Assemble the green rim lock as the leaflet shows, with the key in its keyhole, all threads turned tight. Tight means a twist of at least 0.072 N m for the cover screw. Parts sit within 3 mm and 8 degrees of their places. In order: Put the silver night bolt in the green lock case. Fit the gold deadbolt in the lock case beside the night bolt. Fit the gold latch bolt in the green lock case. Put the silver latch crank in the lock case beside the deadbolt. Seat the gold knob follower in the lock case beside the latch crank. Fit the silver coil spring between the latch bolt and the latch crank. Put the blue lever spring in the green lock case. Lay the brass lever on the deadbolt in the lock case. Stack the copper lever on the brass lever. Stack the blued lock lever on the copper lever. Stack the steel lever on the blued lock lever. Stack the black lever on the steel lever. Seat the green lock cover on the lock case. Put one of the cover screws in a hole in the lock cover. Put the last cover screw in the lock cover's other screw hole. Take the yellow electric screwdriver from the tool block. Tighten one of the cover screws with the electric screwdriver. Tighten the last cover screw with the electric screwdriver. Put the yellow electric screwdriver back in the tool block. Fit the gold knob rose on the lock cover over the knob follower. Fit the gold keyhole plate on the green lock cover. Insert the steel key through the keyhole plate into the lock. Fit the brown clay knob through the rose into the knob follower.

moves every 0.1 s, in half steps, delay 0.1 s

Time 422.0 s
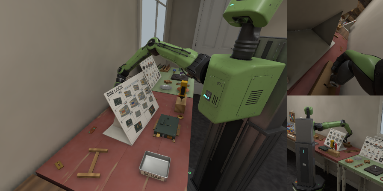C527 R455623460492600503467500406015t515533624i524562625m507562625r490540566e517528476

hold
Rt500497500
R502500501500500500500
hold
hold
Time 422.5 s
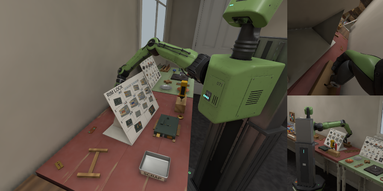C527 R455624460492600503467500406015t515532624i524562625m507562625r490540566e518528476

hold
R503500502i500501500
R503500502498500499500i500502500
hold
R502500501t500497501i500501500
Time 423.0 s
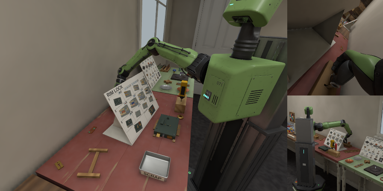C527 R456624460492600503467500406016t515531624i524563625m507562625r490540566e518528476

hold
hold
hold
Rt500505500i500497500m500496500
Rt500506500i500496500m500495500
